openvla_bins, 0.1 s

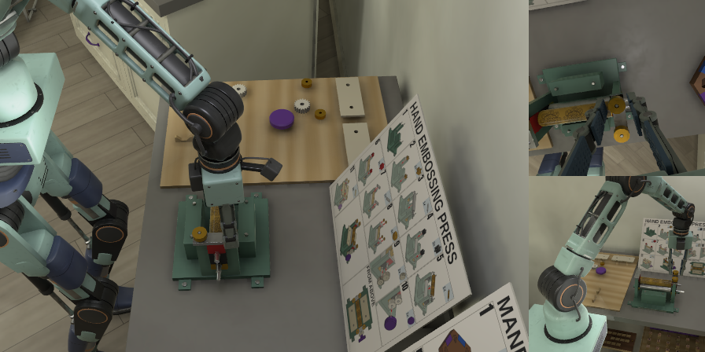R -62 92 1101, 4 66 75, 13 75 -65, 36. Base. Camera 1046, -3 -65 -76

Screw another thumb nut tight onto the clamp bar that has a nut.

128 128 128 127 99 94 66 128 128 128
